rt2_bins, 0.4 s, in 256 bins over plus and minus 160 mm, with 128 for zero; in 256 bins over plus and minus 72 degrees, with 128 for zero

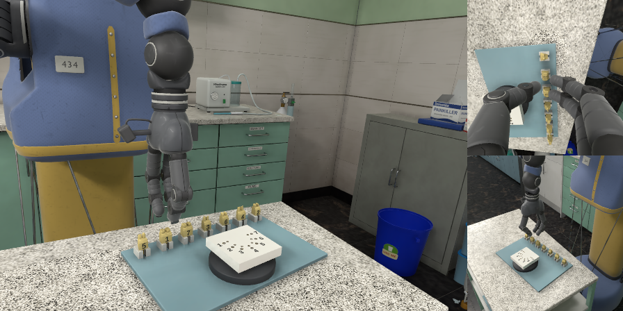R 590 72 944, 4 0 -100, -100 -2 -4, 15, tips 0 -19 175, 15 18 177, -15 18 177. Base. Camera 1118 -103 1201, -84 48 -27, 48 88 6

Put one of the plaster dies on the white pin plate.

0 129 128 125 128 128 128 221 128 128 128 128 128 128 128 128 128 128 128 128
